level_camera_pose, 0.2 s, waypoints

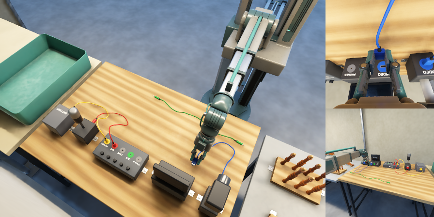R 139 897 345, -24 91 -35, 83 0 -56, 20. Base. Camera 954, -1 83 56, 100 1 0
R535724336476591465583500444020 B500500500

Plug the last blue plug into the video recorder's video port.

R534725335479591463587500451000
